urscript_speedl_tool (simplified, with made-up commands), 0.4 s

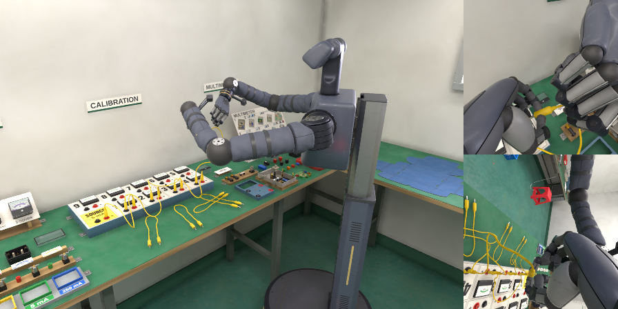R -87 445 1460, -61 77 -17, 27 0 -96, 11, tips 17 28 106, 17 66 107, 6 43 74, -10 40 66, -21 39 60. L -112 484 1453, 49 83 27, 46 2 -89, 0, tips 18 -36 105, 19 -56 107, 7 -45 63, -10 -43 56, -22 -41 51. Base. Camera 776, 0 37 93, 100 0 0

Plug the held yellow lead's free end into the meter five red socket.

right: speedl(in_tool([-0.004, 0.005, 0.007, -0.02, -0.08, -0.21]), a=5)
right: rq_move(225)
right: set_thumb([0.000, 0.000, 0.000])
right: set_index([0.000, 0.000, 0.000])
right: set_middle([0.000, 0.000, 0.000])
right: set_ring([0.000, 0.000, 0.000])
right: set_little([0.000, 0.000, 0.000])
left: speedl(in_tool([0.008, 0.000, 0.020, -0.05, 0.03, 0.01]), a=5)
left: rq_move(255)
left: set_thumb([0.000, 0.000, 0.000])
left: set_index([0.000, 0.000, 0.000])
left: set_middle([0.000, 0.000, 0.000])
left: set_ring([0.000, 0.000, 0.000])
left: set_little([0.000, 0.000, 0.000])
set_base([0.000, 0.000, 0.000])
